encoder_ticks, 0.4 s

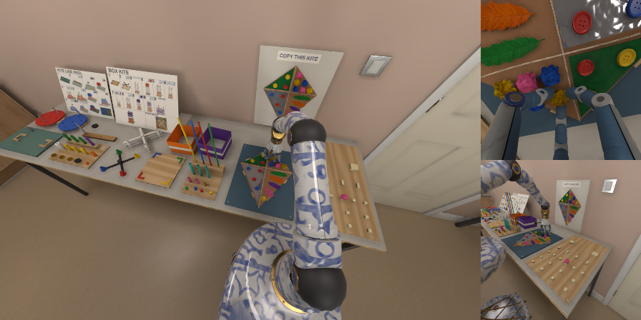R joints -15 58 -2 74 3 48 -34, 613 137 772, 0 1 -100, 70 72 0, 22, tips 0 -21 146, 15 9 146, -17 10 146. Torso joints 503. Base. Camera 12 170 1519, 58 15 -80, 25 -97 0
1879,2706,2026,2890,2082,2597,1662,22,0,-21,146,15,9,146,-17,10,146,503,0,0,2048

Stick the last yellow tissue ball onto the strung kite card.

1879,2707,2026,2890,2082,2596,1662,32,0,-25,146,21,12,146,-21,12,146,503,0,0,2048
